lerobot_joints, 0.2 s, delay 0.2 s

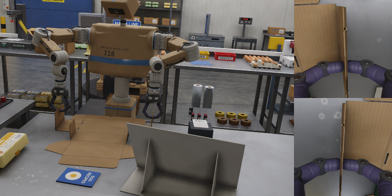R joints 94 31 -116 95 -63 -4 58, 419 -252 76, 9 1 -100, -10 100 1, 0, tips 0 -10 129, 0 5 130. L joints 91 37 -111 109 -69 -12 77, 368 258 75, 9 0 -100, -10 100 -1, 0, tips 0 10 129, 0 -5 130. Torso joints 546. Base. Camera 1950 437 693, -95 -13 -30, -15 99 6
{"right_j1.pos": 94.2, "right_j2.pos": 30.9, "right_j3.pos": -115.8, "right_j4.pos": 95.5, "right_j5.pos": -62.8, "right_j6.pos": -3.6, "right_j7.pos": 58.3, "right_grip.pos": 0, "right_thumb_x.pos": 0.0, "right_thumb_y.pos": -9.9, "right_thumb_z.pos": 129.3, "right_index_x.pos": 0.0, "right_index_y.pos": 4.7, "right_index_z.pos": 130.0, "left_j1.pos": 90.8, "left_j2.pos": 36.6, "left_j3.pos": -110.7, "left_j4.pos": 109.3, "left_j5.pos": -68.8, "left_j6.pos": -11.5, "left_j7.pos": 76.7, "left_grip.pos": 0, "left_thumb_x.pos": 0.0, "left_thumb_y.pos": 10.3, "left_thumb_z.pos": 129.2, "left_index_x.pos": 0.0, "left_index_y.pos": -5.0, "left_index_z.pos": 129.7, "t1.pos": 546.4, "forward.pos": 0.0, "left.pos": 0.0, "turn_left.pos": 0.0}

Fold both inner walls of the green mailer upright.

{"right_j1.pos": 93.5, "right_j2.pos": 28.3, "right_j3.pos": -114.5, "right_j4.pos": 97.5, "right_j5.pos": -64.1, "right_j6.pos": -5.1, "right_j7.pos": 63.2, "right_grip.pos": 0, "right_thumb_x.pos": 0.0, "right_thumb_y.pos": -4.0, "right_thumb_z.pos": 125.6, "right_index_x.pos": 0.0, "right_index_y.pos": -6.0, "right_index_z.pos": 123.3, "left_j1.pos": 91.0, "left_j2.pos": 41.2, "left_j3.pos": -111.2, "left_j4.pos": 110.9, "left_j5.pos": -68.3, "left_j6.pos": -11.9, "left_j7.pos": 73.1, "left_grip.pos": 0, "left_thumb_x.pos": 0.0, "left_thumb_y.pos": 4.3, "left_thumb_z.pos": 125.5, "left_index_x.pos": 0.0, "left_index_y.pos": 5.8, "left_index_z.pos": 123.0, "t1.pos": 546.4, "forward.pos": 0.0, "left.pos": 0.0, "turn_left.pos": 0.0}
